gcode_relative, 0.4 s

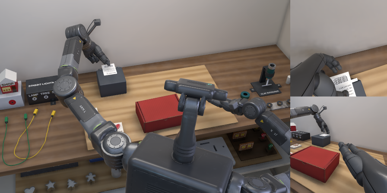R 467 50 908, -27 61 -75, 66 68 32, 30, tips 55 104 74, 27 143 96, 4 154 102, -18 145 97, -40 123 85. L 586 546 925, 1 -69 -72, -68 -53 50, 52, tips 15 -13 124, 24 -80 125, 6 -80 125, -10 -40 66, -21 -39 59. Base. Camera -619 -180 1986, 68 30 -67, 40 -91 0

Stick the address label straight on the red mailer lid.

T1 G91 G1 X0.0 Y0.0 Z0.0 A0.0 B0.0 C0.0 S29.6
T2 G91 G1 X-0.6 Y0.0 Z-13.1
